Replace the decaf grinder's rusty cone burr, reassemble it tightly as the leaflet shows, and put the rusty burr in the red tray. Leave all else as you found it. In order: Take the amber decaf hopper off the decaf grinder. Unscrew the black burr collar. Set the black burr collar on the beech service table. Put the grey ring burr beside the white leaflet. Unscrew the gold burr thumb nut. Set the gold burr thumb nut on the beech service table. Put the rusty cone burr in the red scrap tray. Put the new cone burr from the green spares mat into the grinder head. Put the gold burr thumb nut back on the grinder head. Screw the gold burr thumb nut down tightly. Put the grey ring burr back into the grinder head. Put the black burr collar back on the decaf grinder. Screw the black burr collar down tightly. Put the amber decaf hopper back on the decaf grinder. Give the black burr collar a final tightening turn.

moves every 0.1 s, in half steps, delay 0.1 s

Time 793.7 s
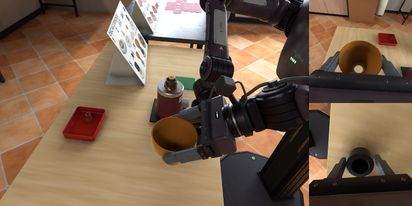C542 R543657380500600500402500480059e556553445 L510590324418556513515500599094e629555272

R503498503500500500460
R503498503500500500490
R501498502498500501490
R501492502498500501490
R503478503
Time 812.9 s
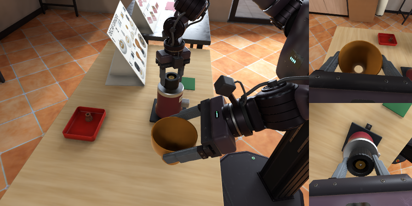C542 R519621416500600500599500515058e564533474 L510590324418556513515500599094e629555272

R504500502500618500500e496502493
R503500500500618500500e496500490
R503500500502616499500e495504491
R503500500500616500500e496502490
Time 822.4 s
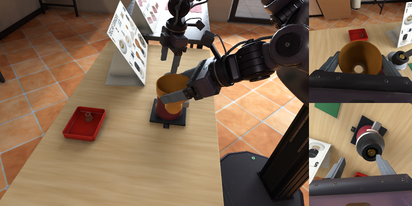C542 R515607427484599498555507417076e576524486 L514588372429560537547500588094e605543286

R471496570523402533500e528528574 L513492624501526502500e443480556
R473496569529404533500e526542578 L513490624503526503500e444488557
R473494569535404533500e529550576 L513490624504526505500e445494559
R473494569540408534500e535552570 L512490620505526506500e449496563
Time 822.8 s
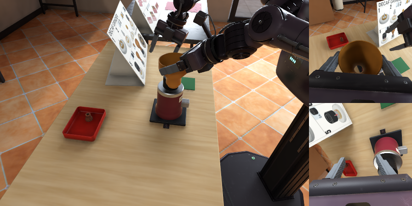C542 R508606442461592495591537479076e583533504 L516586400437559551563500577094e592539299

R473494566545412535500e537558566 L511502594504520505500
R475492565547416536500e543558561 L509524553503512503500
R478492562552420534500e548552554 L506536519
R477492558555424535500e548550546 L504532502
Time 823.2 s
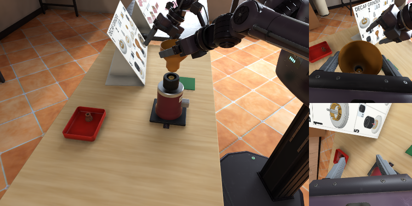C542 R501605458442581492568553551076e593545518 L518590418443556560573500569094e586541307

R477492558557430535500e550554541 L502520496
R478494560559436533500e549564537 L502510496
R480494555559440533500e548576533
R481492551558446532500e544570525
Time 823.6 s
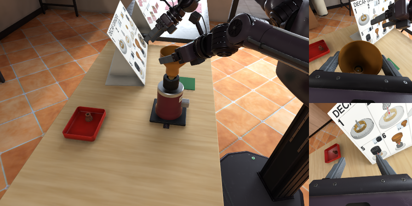C542 R496604470427568490517532593076e605560527 L518594418443556560573500569094e585543307

R484494549555454529500e541554517
R490494531537472521500
R498494510515490508500
hold
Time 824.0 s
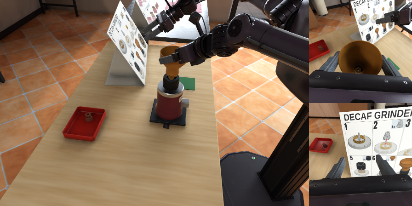C542 R492603479419557490488501599076e611568529 L518594418443556560573500569094e586543306

R503498497
hold
L503498500
R503498497
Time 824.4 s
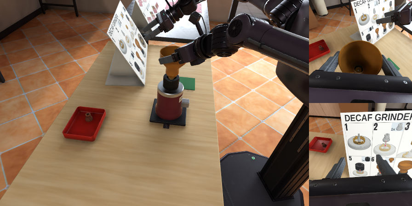C542 R492603479419557490487500599076e611568529 L518594418443556560573500569094e585543307

R503498495 L502498496
hold
hold
hold
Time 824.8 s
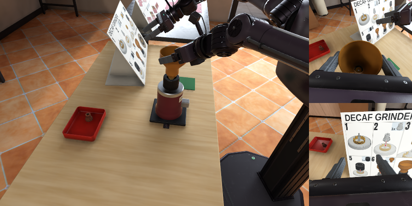C542 R492603479419557490487500599076e611567529 L517594418443556560573500569094e586543306

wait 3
L504500499
L504504499
L503508497
L502508499
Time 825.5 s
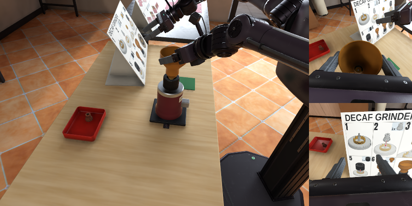C542 R492603479419557490487500599076e611567529 L518595418443556560573500569094e585543306

L502508499
L503510497
L503514497
L502498499
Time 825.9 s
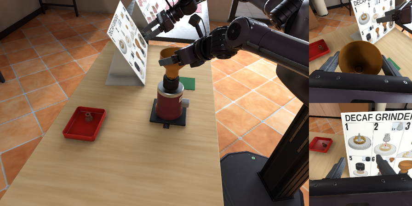C542 R492603479419557490487500599076e611567529 L518595418442555560573501569094e585544306

hold
hold
hold
hold
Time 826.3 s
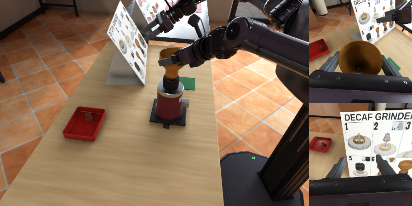C542 R492603479419558490487500599076e611567529 L517596418443556560573500569094e585544306

hold
L503498497
L503500497
L503500497503500500500
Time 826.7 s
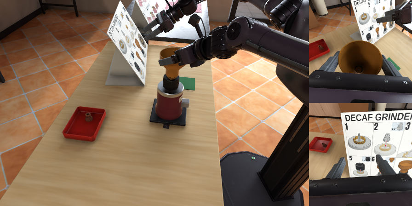C542 R492603479419557490487500599076e611567529 L517595418443556560573500569094e585544306

hold
L504500499
L504504499
L504508499
L504512499
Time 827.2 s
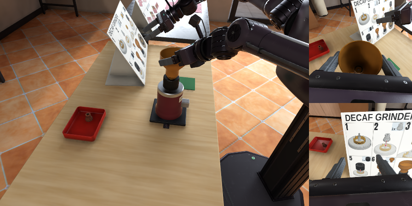C542 R492603479419557490487500599076e611567529 L518595417442555561573500569094e585544306

L504516499
L502498499
hold
L502498499500500500500
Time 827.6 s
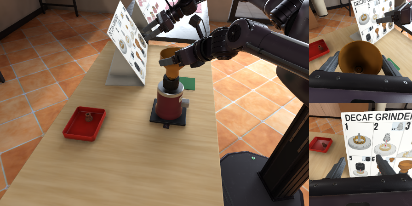C542 R492604479419558490487500599076e611567529 L517595418443555561573499569094e585545306

L504498499
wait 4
L504500499
L503500500
L503502500
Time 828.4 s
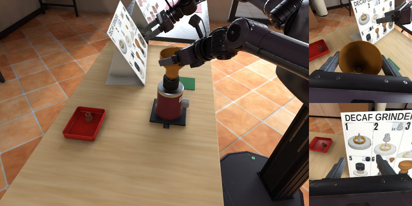C542 R492603479419557490487500599076e611567529 L518595418443555561573500569094e585545306

L503506500500500500500
L503510500
L503514500
L502498499500500500500
hold
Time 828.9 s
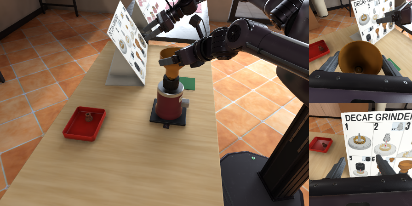C542 R492603479419557490487500599076e611567529 L517595418442554561573500569094e585545306

hold
hold
hold
hold
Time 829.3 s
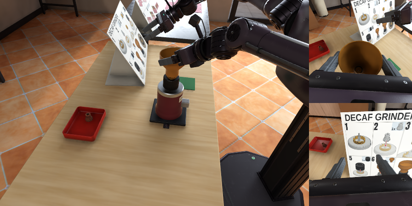C542 R492603479419557490487500599076e611567529 L517595418442554561572501569094e585545306

L504498499
L504502499
L504504499
L504508499
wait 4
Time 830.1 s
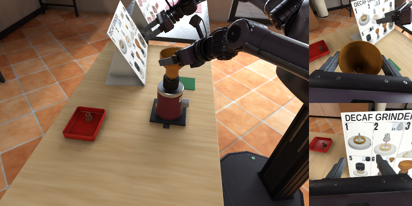C542 R492603479419557490487500599076e611567529 L517595418442554561572501569094e585545306

hold
L506506500
L506506498
L503506497
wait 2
L502508499
L501508502
